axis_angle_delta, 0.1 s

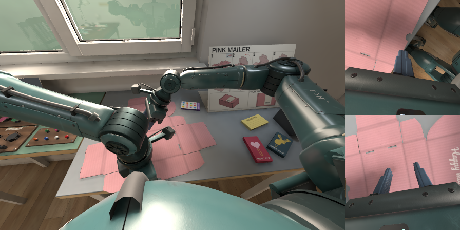R 439 8 62, 0 54 -84, 100 1 1, 50. L 248 20 62, 1 0 -100, -98 -18 -1, 0. Base. Head -15 45. Camera 108 -21 429, 68 -18 -71, -26 -97 0

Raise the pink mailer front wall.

right position: -1.4 0.0 -2.6; rotation: -0.05 -0.08 -1.00 0.5
left position: 0.0 0.0 0.0
base: 0.0 0.0 0.0
